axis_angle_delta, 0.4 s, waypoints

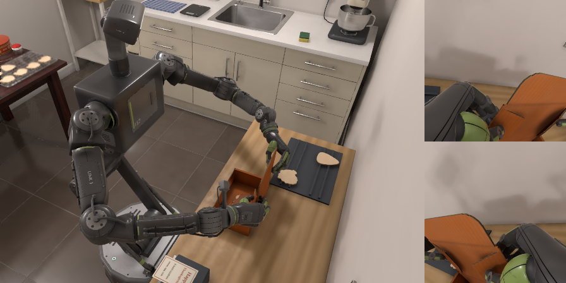R 582 -94 164, -13 87 -47, 99 15 1, 12, tips 15 35 123, 21 61 125, 4 62 124, -12 59 122, -27 61 109. L 584 71 159, -4 -88 -47, -100 5 0, 0, tips 14 -40 123, 20 -55 125, 4 -55 124, -12 -55 122, -28 -53 110. Base. Camera 724 -776 1012, -30 68 -66, 90 43 3

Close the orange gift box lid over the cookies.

right position: -0.7 0.2 -0.2; rotation: -0.02 -1.00 0.00 3.7; gripper: 0.0; thumb: 0.1 0.6 -0.1; index: 0.0 -0.3 -0.1; middle: 0.0 -0.1 0.0; ring: 0.0 -0.1 0.0; little: 0.0 0.0 0.0
left position: -0.5 0.0 -0.2; rotation: 0.01 -0.74 -0.67 4.3; gripper: 0.0; thumb: 0.1 -1.4 -0.6; index: 0.0 0.8 -0.2; middle: 0.1 0.5 -0.2; ring: -0.1 0.0 0.0; little: 0.0 -0.1 0.0
base: 0.0 0.0 0.0
